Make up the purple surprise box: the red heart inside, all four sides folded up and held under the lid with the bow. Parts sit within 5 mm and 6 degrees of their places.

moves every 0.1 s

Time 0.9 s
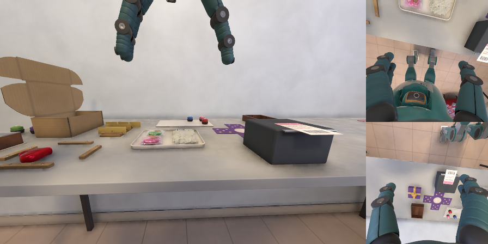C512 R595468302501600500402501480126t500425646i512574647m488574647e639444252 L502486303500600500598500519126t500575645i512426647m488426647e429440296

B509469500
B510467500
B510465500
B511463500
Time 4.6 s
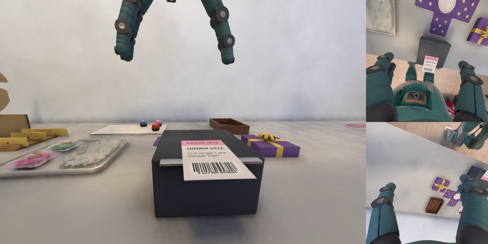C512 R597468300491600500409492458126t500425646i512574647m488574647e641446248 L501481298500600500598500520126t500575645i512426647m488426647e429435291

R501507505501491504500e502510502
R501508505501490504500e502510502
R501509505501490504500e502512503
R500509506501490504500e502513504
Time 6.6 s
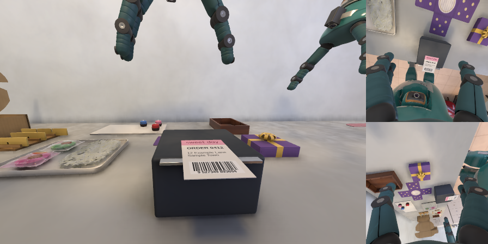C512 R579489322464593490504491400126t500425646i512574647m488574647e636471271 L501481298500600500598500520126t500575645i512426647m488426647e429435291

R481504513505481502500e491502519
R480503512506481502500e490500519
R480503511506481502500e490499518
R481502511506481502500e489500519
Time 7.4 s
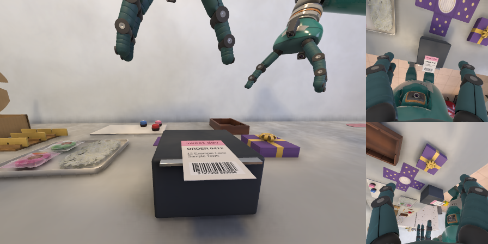C512 R563490331468594486558508419126t500425646i512574647m488574647e626469288 L501481298500600500598500520126t500575645i512426647m488426647e429435291

R483497509506483500500e490490513
R484497508506483499500e490489512
R485496507506483498500e489489513
R487495507506484498500e490487511
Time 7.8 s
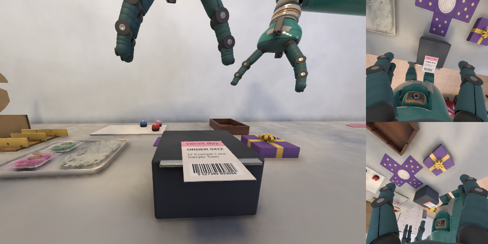C512 R556489334473595486577513438126t500425646i512574647m488574647e621464294 L501482298500600500598500520126t500575645i512426647m488426647e429435291

R488495507506485498500e491486510
R489493507506486498500e491485508 Le500499500
R490495506505487498500e491486507 Le500502501
R492494506505487498500e492485505
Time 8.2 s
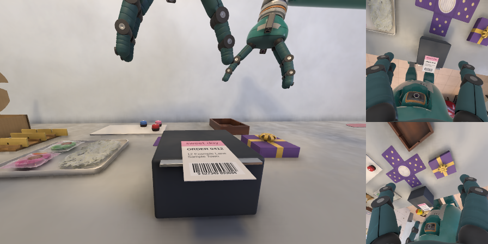C512 R551486338479597489589514457126t500425646i512574647m488574647e617458298 L501481298500600500598500520126t500575645i512426647m488426647e429435291

R493494505505488498500e492486505
R494494505505489497500e493487504
R494494505505489497500e492485504
R495494504504490497500e493486503
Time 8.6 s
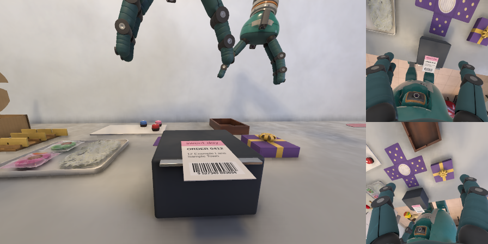C512 R549484340485599493596513475126t500425646i512574647m488574647e613451300 L501481298500600500598500520126t500575645i512426647m488426647e429435291

R497493504503491497500e494488502
R498493504503491498500e495488501
R498495503503492498500e496489500
R498495503503493497500e496489500
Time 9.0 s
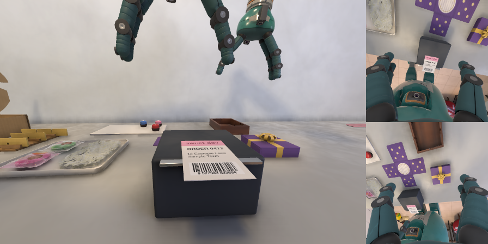C512 R548481341490599496599510487126t500425646i512574647m488574647e611446301 L501481298500600500598500520126t500575645i512426647m488426647e429435291

R499495503503494497500e496490500
R499495503503495498500e497490499
R500496502502496499500e498493499
R501496502502496499500e498495500
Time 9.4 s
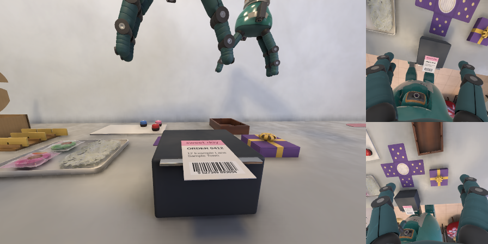C512 R548479343493600499600507495126t500425646i512574647m488574647e610442301 L501481298500600500598500520126t500575645i512426647m488426647e429435291

R501497502501497498500e498495500
R500498501501498498500
R499498501501498499500
hold
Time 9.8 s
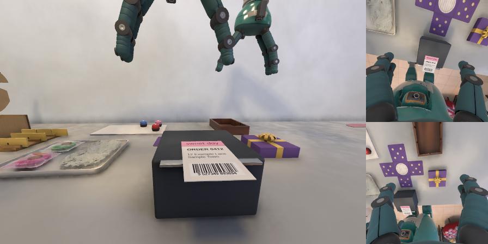C512 R548478343495600500600505499126t500425646i512574647m488574647e609441301 L501482298500600500598500520126t500575645i512426647m488426647e429435291

hold
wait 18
R500504500t500501500i500499500m500499500 L495500499500495500500t500498500i500502500m500502500
R500509500t500510500i500490500m500490500 L488500499500489500500t500490500i500510500m500510500
R500518500t500512500i500488500m500488500 L477501498500481500500t500488500i500512500m500512500
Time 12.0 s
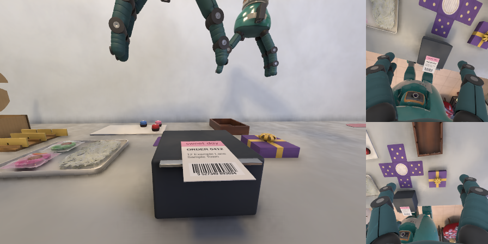C512 R548480343495600500600505499126t500428646i512571647m488571647e609442301 L499481298500600501596500527125t500572646i512430647m488430647e426435290

R500527500t500511500i500489500m500489500 L467501497500473500500t500489500i500511500m500511500
R500537500t500508499i500490499m500490499 L457502496500466500500t500492500i500511500m500511500
R500543500t500506500i500489500m500489500e507510498 L452503495499461500500t500494500i500511500m500511500e455496476
R500543500t500506500i500489500m500489500 L449504495499459500500t500495500i500511500m500511500e452495470
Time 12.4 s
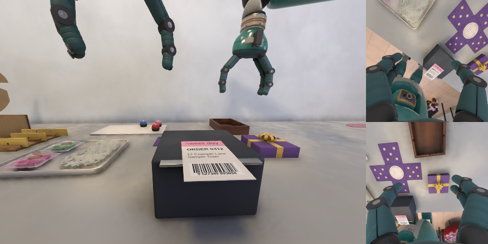C512 R548496343495600500600505499098t500441646i512556647m488556647e611446301 L481483296500600501572500570098t500559646i512444647m488444647e409434283

R500536501t500506500i500488500m500488500 L448505495500459500500t500494500i500511500m500511500
R500526500t500507500i500489496m500489496 L447506495500459500500t500493500i500511496m500511496
R500516500t500508500i500489492m500489492 L447507495499459500500t500492500i500511492m500511492
R500508500t500508500i500487485m500487485 L446508495499459500500t500492500i500512487m500512487
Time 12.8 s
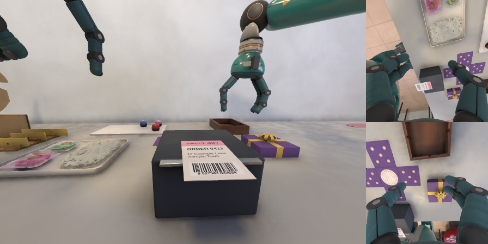C512 R548507343495600500600505499075t500448646i512541643m488541643e612449301 L458485293500600500517499599076t500552646i512459643m488459643e389435267

Rt500509497i500488487m500488487 L446508495500459501500t500491496i500505493m500505493
Rt500509493i500489491m500489491 L446509495500459501500t500491493i500504493m500504493
Rt500509490i500490497m500490497 L447511495499459500500t500491490i500501497m500501497
Rt500512486i500488499m500488499 L447512496499459500500t500495493
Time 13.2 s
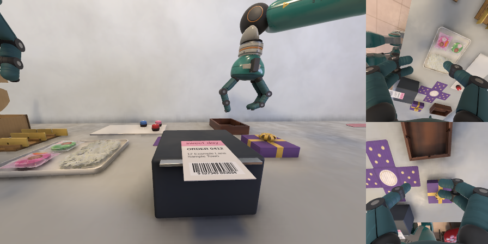C512 R548508343495600500600505499050t500460640i512527631m488527631e612450301 L435489291500600500456500590057t500540640i512466634m488466634e375439247

Rt500511490i500495500m500495500 L448512496500459501500t500496494
Rt500509494i500495500m500495500 L450512496500460501500t500497495
Rt500506498i500496500m500496500 L451513495500459500500t500497500i500503499m500503499
Rt500505499 L452514495500459500500t500501502i500499500m500499500
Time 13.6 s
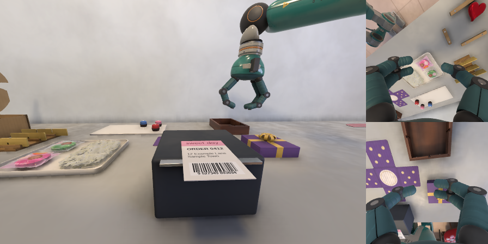C512 R548508343495600500600505499030t500472629i512519631m488519631e612450301 L412495288500600500412500547051t500535633i512467633m488467633e369442228

Rt500505500i500498500m500498500 L453514496500459500500t500499500i500501500m500501500
Rt500507500 L456514496499459500500t500500497i500499500m500499500
L458515496499460501500t500499497
Rt500502500 L460516496500459501500
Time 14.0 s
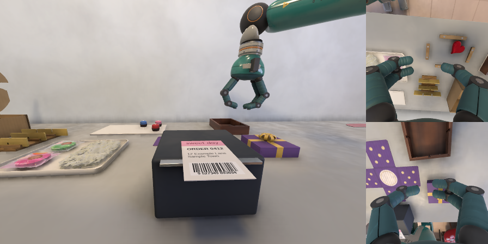C512 R548508343495600500600505499021t500479629i512517630m488517630e612450301 L393501286500600499401500486051t500535632i512467633m488467633e368444217

Rt500502499i500497499m500497499 L463516497500459500500
Rt500502500i500500501m500500501 L465517497500461500500
Rt500503499i500498499m500498499 L466519497500464501500
Rt500501500i500501500m500501500 L469519497500471501500
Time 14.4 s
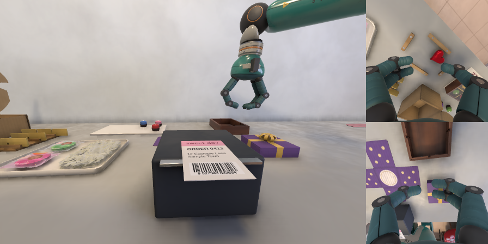C512 R548508343495600500600505499018t500481629i512516631m488516631e612450301 L377509285500600500426500433051t500535632i512467633m488467633e368444212

Ri500501500m500501500 L473518497500478500500
Rt500500501 L481515498500487500500e498506498
L488510499500494500500e499504499
L494505500
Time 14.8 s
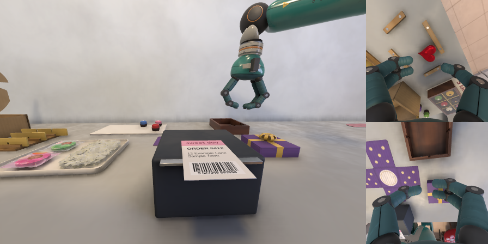C512 R548508343495600500600505499018t500482629i512517630m488517630e612449301 L368515284500600500443500418051t500535632i512467633m488467633e368445211

hold
hold
hold
L502506501
